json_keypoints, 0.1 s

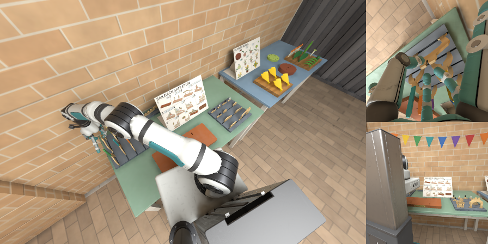R 598 482 153, 0 0 -100, 23 -97 0, 29, tips 0 -21 147, 111 -36 131, 13 18 147, -13 18 147, -111 -36 131. Base. Camera 8 160 913, 51 -23 -83, -41 -91 0
{"arm": {"points": [597.9, 482.1, 272.7, 592.1, 505.8, 152.7, 603.4, 458.4, 152.7], "thumb": [0.0, -21.4, 146.9], "index": [111.2, -36.1, 130.7], "middle": [13.5, 18.5, 147.1], "ring": [-13.5, 18.5, 147.1], "little": [-111.2, -36.2, 130.7]}, "base": [0.0, 0.0, 0.000]}

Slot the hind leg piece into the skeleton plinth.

{"arm": {"points": [598.0, 481.3, 252.6, 593.6, 500.1, 132.6, 602.5, 462.7, 132.6], "thumb": [0.0, -15.6, 146.9], "index": [113.2, -36.9, 128.8], "middle": [10.4, 13.5, 147.0], "ring": [-10.4, 13.5, 147.0], "little": [-113.2, -36.9, 128.7]}, "base": [-0.1, 0.1, 0.000]}
